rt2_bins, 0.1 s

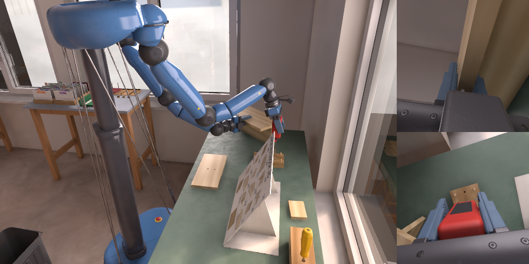R 625 -345 1002, 24 -25 -94, -73 -69 0, 46. L 648 -52 933, 100 8 -1, -1 -1 -100, 19. Base. Camera -265 -1304 1648, 38 81 -46, 89 -45 -6

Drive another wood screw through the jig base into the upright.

0 128 128 128 128 128 128 157 128 128 128 128 128 128 255 128 128 128
